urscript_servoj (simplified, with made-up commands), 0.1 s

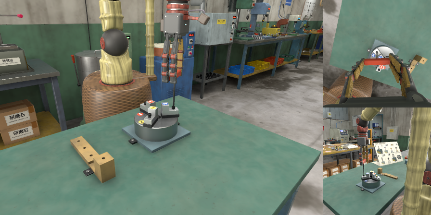R joints -18 -7 28 101 0 57 149, 477 146 214, 1 0 -100, 76 -65 1, 79. Torso joints 150. Camera 1087 -90 388, -87 28 -41, 30 96 2
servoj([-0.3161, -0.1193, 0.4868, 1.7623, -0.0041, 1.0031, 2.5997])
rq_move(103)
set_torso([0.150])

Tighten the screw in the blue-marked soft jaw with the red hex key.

servoj([-0.3174, -0.1181, 0.4870, 1.7622, -0.0064, 1.0046, 2.8902])
rq_move(120)
